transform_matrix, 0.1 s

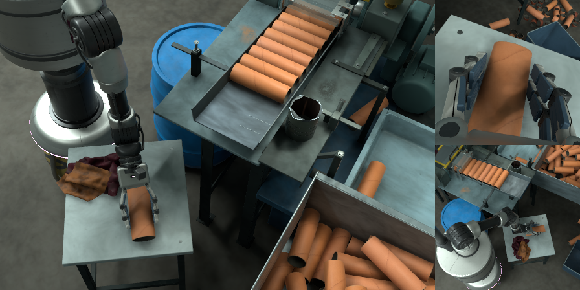R 513 -293 534, 53 -54 -65, -71 -71 0, 68. Camera 993 -783 1870, -26 51 -82, 86 51 4
matrix: 0.463 -0.707 0.534 0.513 -0.460 -0.707 -0.537 -0.293 0.758 0.003 -0.653 0.534; gripper: 0.068

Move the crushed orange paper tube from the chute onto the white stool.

gripper: 0.086
